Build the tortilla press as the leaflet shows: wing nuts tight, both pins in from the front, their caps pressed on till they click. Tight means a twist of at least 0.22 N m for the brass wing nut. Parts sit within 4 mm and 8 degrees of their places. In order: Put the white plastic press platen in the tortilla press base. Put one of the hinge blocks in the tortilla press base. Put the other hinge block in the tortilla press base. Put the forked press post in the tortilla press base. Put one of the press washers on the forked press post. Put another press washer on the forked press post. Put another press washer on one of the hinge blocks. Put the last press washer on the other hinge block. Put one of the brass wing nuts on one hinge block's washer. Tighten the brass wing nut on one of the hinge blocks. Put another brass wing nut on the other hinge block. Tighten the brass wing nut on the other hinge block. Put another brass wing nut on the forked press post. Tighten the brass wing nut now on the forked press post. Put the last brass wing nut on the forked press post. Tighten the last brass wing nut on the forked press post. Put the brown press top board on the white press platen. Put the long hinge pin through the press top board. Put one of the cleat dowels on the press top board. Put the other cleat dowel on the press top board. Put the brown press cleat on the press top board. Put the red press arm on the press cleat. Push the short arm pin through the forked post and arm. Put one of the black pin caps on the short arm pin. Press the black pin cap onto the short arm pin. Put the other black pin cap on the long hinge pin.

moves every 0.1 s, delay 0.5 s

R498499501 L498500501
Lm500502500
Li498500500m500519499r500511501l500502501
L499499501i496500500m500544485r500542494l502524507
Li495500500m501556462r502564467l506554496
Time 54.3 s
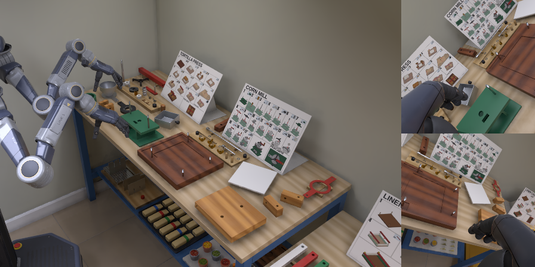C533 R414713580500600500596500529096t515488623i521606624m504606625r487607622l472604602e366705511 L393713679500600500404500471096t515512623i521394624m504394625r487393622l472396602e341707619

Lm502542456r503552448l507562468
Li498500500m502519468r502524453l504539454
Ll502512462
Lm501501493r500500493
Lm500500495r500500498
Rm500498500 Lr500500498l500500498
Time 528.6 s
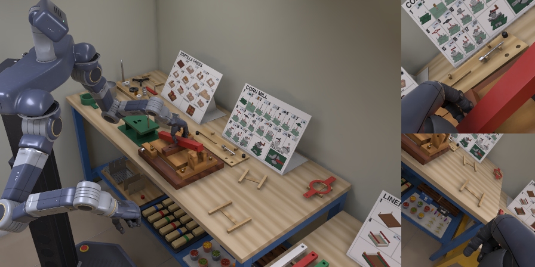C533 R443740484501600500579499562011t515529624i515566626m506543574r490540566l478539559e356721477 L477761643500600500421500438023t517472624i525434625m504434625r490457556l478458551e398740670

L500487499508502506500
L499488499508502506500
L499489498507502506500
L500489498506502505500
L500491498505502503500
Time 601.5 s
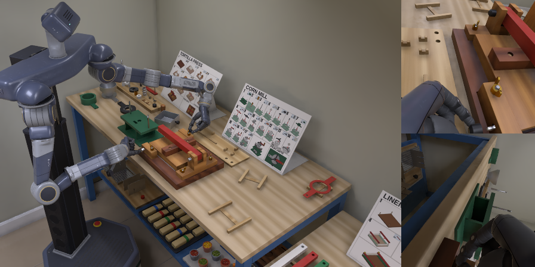C533 R428778643569550552440500580000t514540622i520550624m506544564r490542557l478541552e352758548 L492778691433568472442474577005t516467624i516441626m506455563r490457556l478458551e438720722

Rt501505498i500495498m500500497r500501497l500501498
Rt500498501i497502501
Rm500501500r500500499l500500499
R499499501m500500502r500499502l500500501 L498499499
R500499503t501503499i500497498m500500503r500499503l501499502 L497499498
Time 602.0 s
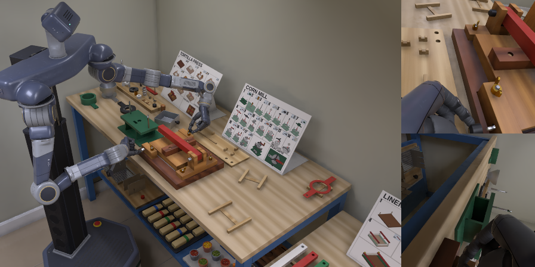C533 R428778643569550552440500580000t514540622i521548624m506544566r490542559l479540554e352758548 L492778691432568472442474577005t516467624i516441626m506455563r490457556l478458551e438720722

R500500504t502509496i502490495 L496499498
R500501504t502514495i502487494m500500499r500501499l501500500 L495499498
R500500503t502508497i501492497m500500497r500501497l500501498 L495499497
Rt500498501i497502501 L495499497
R501499501t501503499i497497499m500500499 L495499497
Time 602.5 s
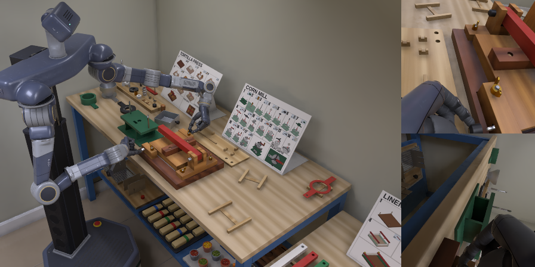C533 R428778644569550552440500580000t513538623i518550625m506544566r490542559l478541553e352758549 L491778690433568472442474577005t516467624i516441626m506455563r490457556l478458551e438720722

Rt500503499i498496498m500501498r499501498l500501499 L494500497
R499500500t501509497i501489495m500501499r499501499 L500500501
Rt501510496i502488494
hold
Rt501509496i498491496
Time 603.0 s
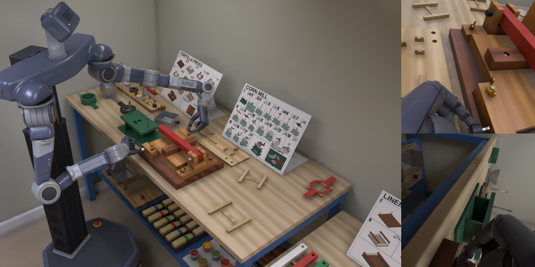C533 R428778645569550552440500580000t515541622i519551625m506544564r490542557l478541552e352759550 L489777689433568472442474577005t515467624i516441626m506455563r490457556l478458551e436721724

Ri496496498
Rt502504498
Rt502498500i497501500m500501498r500501498l500500499
Rt502491503i497507503m500500499r500501499 L498498500
R499499500m500499501r500499501l501499501
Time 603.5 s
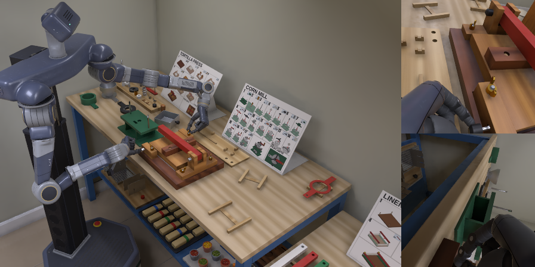C533 R428778645569550552440500580000t513546620i524544622m506545563r489543556l478542551e352759550 L490778689432568472442474577005t516467624i516441626m506455563r490457556l478458551e436721724

R500499500m500498504r500498503l501499503 L498499500
R501500500t502498501i500497499m500499505r500498504l501498504
Rt502505498i502490495m500500503l501499502 L499501499
Rt502508497i502487494m500501500r500501500l500500499 L500501498
Rt502507497m500501498r500501498 L500500498
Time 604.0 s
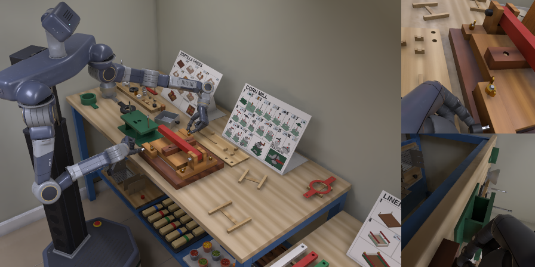C533 R428778645569550552439500580000t512543620i520551625m506545562r490543555l478542550e352759550 L489777690433568472442474577005t516467624i516441626m506455563r490457556l478458551e436721724

Ri498493497m500500497 L499498498
Rt501498501i496502501m500500497r500501498l500501498 L498497499
Rt501490504i496509504m500500497r500501498 L498497500
Ri496508503m500500501r500500499l501500500 L498498500
Rm500499503r500499502l501499502 L498498500
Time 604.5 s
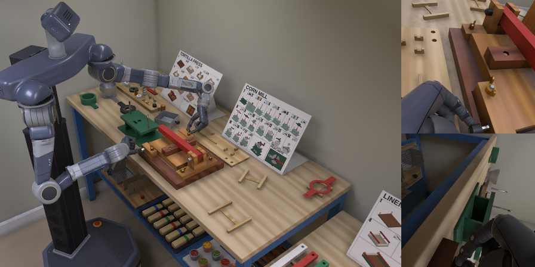C533 R429778645569550552440500580000t513546619i524543622m506545565r490542558l478541552e353759551 L490778689432568472442474577005t516467624i516441626m506455563r490457556l478458551e436721723

Ri499501500m500499504r500499503l501499503 L498499501
Rt502500500i501493497m500500503r500499503 L498500500t503484495
Rt502506497i502486493m500500501r500500501l500500501 L497500499
Ri502487494m500501498r500500498l500501499 L496500497
Ri499491496l500501498 L495500496
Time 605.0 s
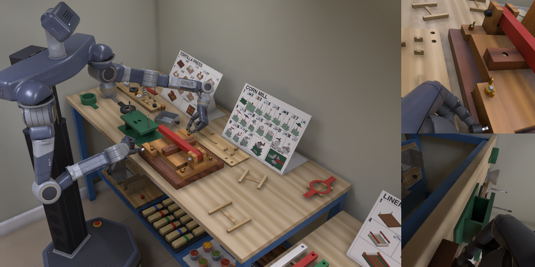C533 R428778645569550553439500580000t512543620i520552626m506544564r490543557l478541551e353759551 L489777689433568472442474577005t515467624i516441626m506455563r490457556l478458551e435721724

Rt501498501i496503501m500500497r500501497 L495499496
Rt501490504i496509504m500500497l500501498 L495498497
Rm500499500r500501500l501500500 L496499497
Rt501491503m500500502r500499502l501499502
R499500499500500500500t501496502i500498499m500499504r500499503l501499503 L499499499
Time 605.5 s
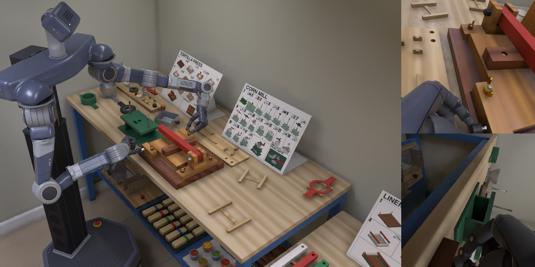C533 R429778645569550552440500580000t512547618i524543622m506545565r490542558l478541552e353759551 L488778689432568472442474577005t516468624i516441626m506455563r490457556l478458551e434722725

Rt502503499i502490495r500499502
Rt502507498i502487494m500501500r500500499l500500499
Ri501490495m500501498r500501498l500501498
Rt502505498i498494497
Ri498498500m500500498r499501498
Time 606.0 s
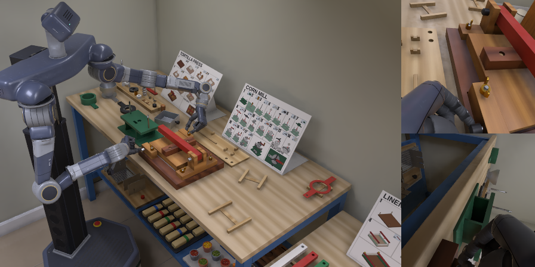C533 R428778646569550553439500579000t512543620i520551625m506544565r490542558l479541553e353759550 L488778688433568472441474577005t516468624i516441626m506455563r490457556l478458551e433722725

Rt501499500i497502501m500501497r499501498l500501498 Lt501485495
R500501499t501491503i496508503r500501498 Lt500493498i501508497
R502502498t501490504i497508503m500500501r500499500l500499500 L499499500t500501500i500499500
R502503498m500499503r500499502l501499503 Lt501502500i500498500
R502502498t502494503i501500500m500499505r500498504l501498504 L499499500t501503500i500497500
Rt503500500i502491496m500499503l501499502 L502499504t501503500i500497500
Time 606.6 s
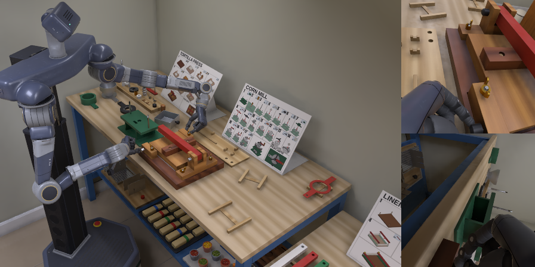C533 R428778645569550552439500580000t512547618i523544623m506545564r490543557l478542551e353759550 L488778688432568472442474577005t516468624i516441626m506455563r490457556l478458551e433722725

Rt503504499i502487494m500499500r500501500 L507498511t500503500i500497500
Rm500500498r500501498l500501498 L504497514t500501500i500497500
Rt502503499i498494497m500500497 L494496512t499500500i499497500m500501503r500501502l500501502
Ri498498499m500501498r500501498 L490496508t499500500m500500504r500501504
L493497504m500501504l501502505
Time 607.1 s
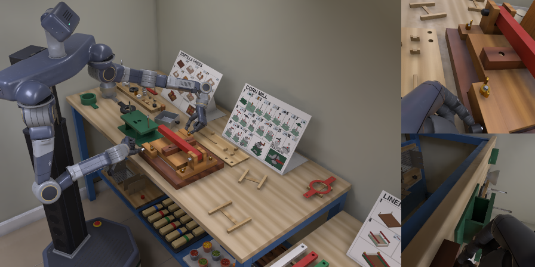C533 R428779645568550553439499579000t511545619i521551625m506544566r490542559l479541553e353759551 L487777688433568472442474577009t516470624i516438626m506455563r490457556l478458551e434722725

Rt501501500m500501499 Lm500500502
L498500499i501504499m500500502r500500502l501501503
Rl500500499 Li501505499m500500502r500500502
L497499499i501505499l500500501
R502499502 L495499498i501506499m500500502r500501502
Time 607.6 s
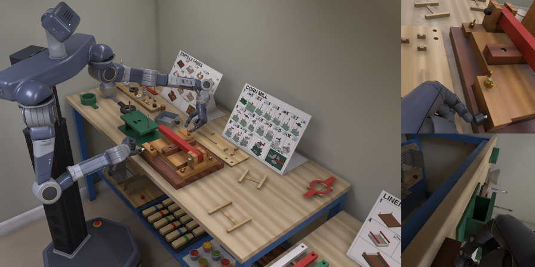C533 R429779645569550553439500579000t513548618i523544622m507544564r490543557l478541552e353759551 L488776694433568472441474577014t516472624i514431626m507456566r490458559l478459553e433721726

R504499504r500500499 L494500496m500500502
R503500504t500499500 L493500496i502507499m500500502
R503500505i499496498 L494500497i502508498
R504500505i499496499 L493501497
Ri499497499 Li502510498
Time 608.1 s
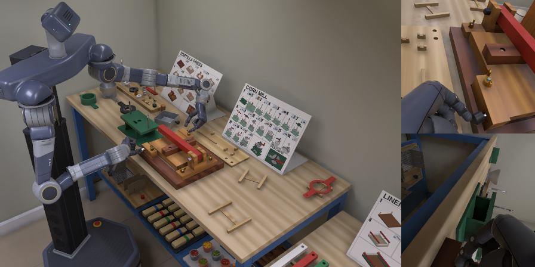C533 R429779645568551553439500579000t513549617i523544622m506545563r490543556l478541551e353759551 L487776694433569472441474576014t516472624i514430626m507456568r490458562l478460557e433721726

R503500505t498497501
L493500497i503511498
R504500505t497497502i499498499 L492501497i503512498
Rt497497502 L492501497i503513498
Li503514498
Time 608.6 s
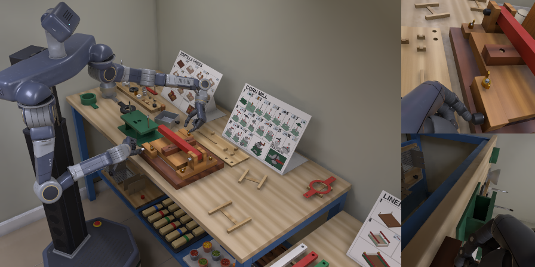C533 R430779645568551553439500579000t515551615i525545623m506545563r490543556l478541550e353760553 L487776693434569471440474576014t516472624i514430625m507456570r490459563l478460557e431722727

Rt496496502 L493501497499503502500
Ri499498500 Li503515497
Li503515497
Li503515497
R501499504i499496499 L493501498
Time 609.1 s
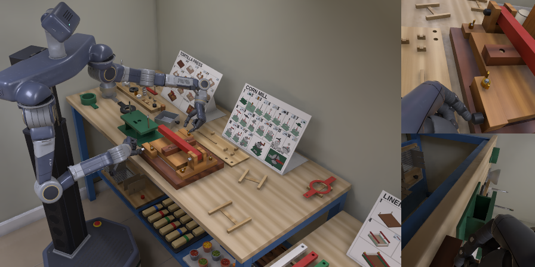C533 R430779645568551553439500579000t515551614i525545623m506545563r490543556l478541550e353760553 L487776693434570471440474575014t516472624i514430626m507456570r490459563l478460557e431722727

R499499503 L494501499i503516496
R499499502 L495501500
R498499500 L496501501
R497499499i500498499 L496500502i504516496
R495499498 L498499503
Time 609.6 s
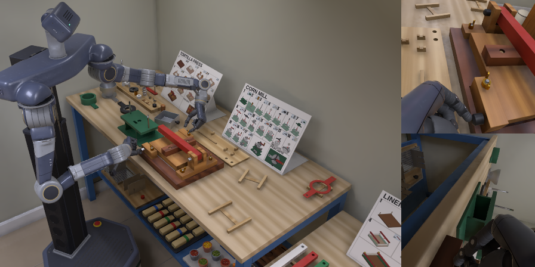C533 R430779645568551553439500579000t515550613i525546624m506545563r490543556l478541550e353760553 L487776693434569471440474576014t516472624i514431626m507456570r490459563l478460557e431722727

R492492495 L503492504
R489484492t500499501i501501501m500500499l500501500 L509482505i501510497
R488481491t500492503i500509503m500501497r499501498l500501499 L512480505i498492502m500500502r500500502l500500501
R490483492t500490504i499511503m500500501r499500500l501500501 L512482504i497487503m500500503
R494489495t501496503i498504502m500499503r500499503l501499503 L508489503i497488503r500500502l500500502
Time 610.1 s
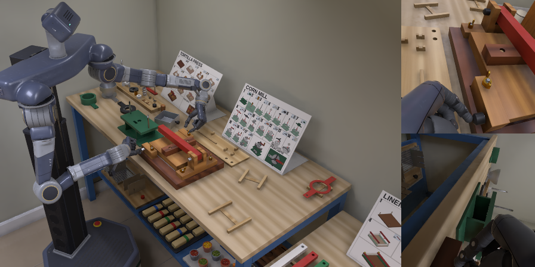C533 R429779645568550553439500579000t511547616i524543623m506545563r490543556l478541550e353759550 L487777693433568472441474577012t516472624i516434626m507456570r490459563l478460557e433722726

R497496498t503507499i499492497l501499503 L502495501i498493501
Rt503513497i499486494r500500501l500500501 Lm499500501r500500501
Rt503511498m500500499r500500499 Ll501501501
R498499500t502506499i497495497l500500499 Lt499503500i500497500
R495490499t502496502i497504501m500500501r500499500l501500500 L497491501t500511500i500489500
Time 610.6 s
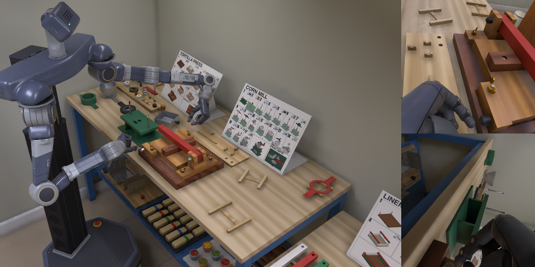C533 R425771642569550552439500580000t510539619i523550625m506545562r489543555l478542550e352756544 L493769696432568472442474577010t515472624i516438625m507456573r490459565l478460558e439716723

R491479498t501475506i497520506m500499506r500498503l501498503e498500500 L496480502t500519500i500481500
R487468497t500460505i497539506m500501507r500498507l501498506e498500501 L494469504t500520500i500480500
R484461498t500460503i497542504m500500506r500499505l500499504e500501502 L491461505
R486465497t501474500i498531499m500500506l500500502e502502504 L490458506
R489474498i497515498r500500502l500500502e502503506 L491459505
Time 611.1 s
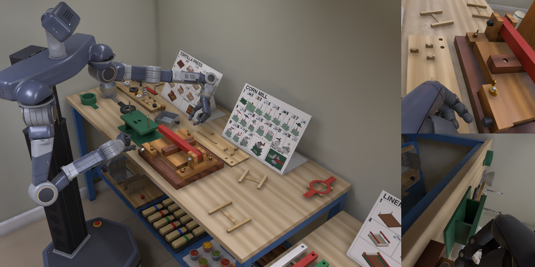C533 R424770642569550552439500580000t512548618i523542622m507545563r490543557l478541552e352756543 L493768697432568472442474577014t515474624i515433625m506456574r490459566l479461560e439716724

R493485499t502496500i497505498r500500502 L493466504
Rr500500502 L495476503e498487506
Rt501500500r500500502l501500501 L497486501e499492503
Ri499500500l501500501
Rt501501501i499499500
